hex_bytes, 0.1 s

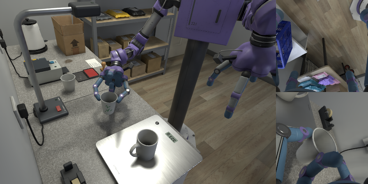R -88 510 627, -6 28 -96, -100 -7 4, 63, tips 0 -40 179, 139 0 161, 0 43 180, 26 0 113. L 372 331 471, 16 99 5, -73 8 68, 195, tips 0 110 179, 110 0 179, 0 -110 179, -110 0 179. Camera 642, 5 60 80, 100 -8 0

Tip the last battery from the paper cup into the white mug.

8657A08628937E774FC14800800800800800800800800800800800800800800800800800800000800800800800800800800800800800800800
